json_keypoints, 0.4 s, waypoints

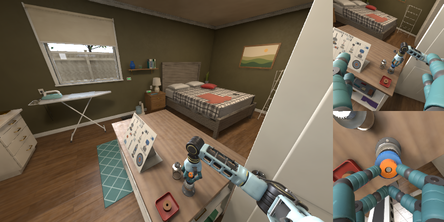R 438 -330 939, -1 -1 -100, -42 -91 1, 20, tips 17 -18 130, 19 18 131, -19 5 126, -19 -5 126. L 380 182 1380, 41 -87 -27, -83 -48 28, 112, tips 19 66 131, 19 -66 131, -19 -66 131, -19 66 131. Base. Camera 138 -40 1516, 82 -39 -42, -43 -90 0
{"right": {"points": [438.8, -329.8, 1059.0, 446.6, -312.1, 938.8, 429.5, -348.7, 939.1], "thumb": [17.1, -18.1, 129.9], "index": [18.6, 18.5, 130.6], "middle": [-18.6, 4.8, 125.6], "ring": [-18.6, -4.8, 125.8]}, "left": {"points": [330.5, 286.5, 1412.1, 325.3, 150.4, 1398.2, 435.0, 213.6, 1361.9], "thumb": [18.6, 66.1, 131.0], "index": [18.6, -66.2, 131.0], "middle": [-18.6, -66.2, 131.0], "ring": [-18.6, 66.2, 131.0]}, "base": [0.0, 0.0, 0.000]}

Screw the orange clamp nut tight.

{"right": {"points": [437.9, -329.1, 1060.3, 442.9, -318.9, 940.2, 431.5, -340.6, 940.4], "thumb": [18.8, 10.2, 115.9], "index": [16.6, -24.6, 99.6], "middle": [-18.6, -21.8, 106.3], "ring": [-18.6, 21.9, 106.4]}, "left": {"points": [329.9, 286.9, 1411.8, 324.6, 150.9, 1397.9, 434.4, 214.0, 1361.8]}, "base": [0.0, -0.3, 0.000]}
